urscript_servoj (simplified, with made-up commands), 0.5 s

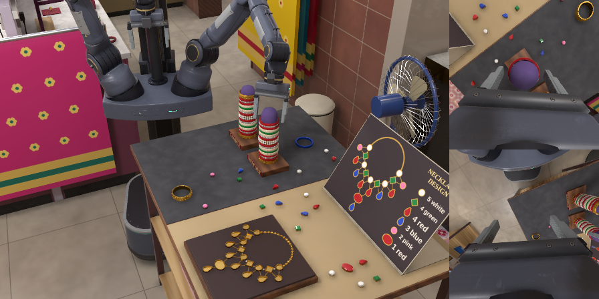R joints -35 18 24 81 -18 99 59, 309 10 402, 0 0 -100, 0 100 0, 110. L joints 41 25 27 81 -19 56 143, 535 404 205, 32 -14 -94, -40 -91 0, 87. Torso joints 523. Base. Camera 1977 130 1093, -82 7 -57, 10 100 -2
right: servoj([-0.6053, 0.3197, 0.4232, 1.4175, -0.3107, 1.7332, 1.0258])
right: rq_move(0)
left: servoj([0.7097, 0.4366, 0.4657, 1.4224, -0.3314, 0.9698, 2.4905])
left: rq_move(54)
set_torso([0.523])
set_base([0.000, 0.000, 0.0000])

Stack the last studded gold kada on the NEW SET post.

right: servoj([-0.6049, 0.3203, 0.4229, 1.4167, -0.3108, 1.7334, 1.0252])
left: servoj([0.6801, 0.3885, 0.4747, 1.3431, -0.2996, 1.0956, 2.4735])
